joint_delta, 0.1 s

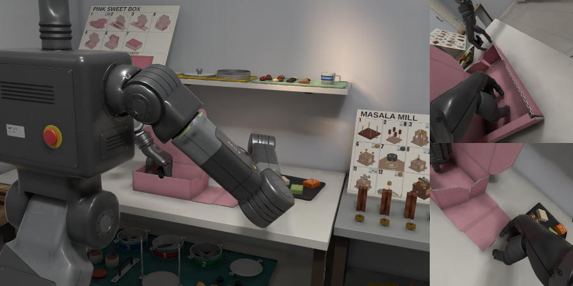R joints 20 43 -23 98 54 -67 5, 458 -262 16, -14 13 -98, 93 35 -9, 20, tips 15 21 124, 15 70 125, 6 43 74, -10 40 66, -21 39 59. L joints 62 30 -81 82 91 -51 -47, 463 40 17, 5 1 -100, -3 100 1, 16, tips 15 -24 123, 16 -65 124, 6 -44 72, -10 -40 65, -21 -40 58. Torso joints 373. Base. Camera -726 -688 536, 88 39 -26, 41 -91 2

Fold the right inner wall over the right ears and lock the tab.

R490494530439624521427505t500500500i502509501m500500500r500500500l500500500 L494499498494501502493505t500502501i499493502m500500500r500500500l501500499 B500500500
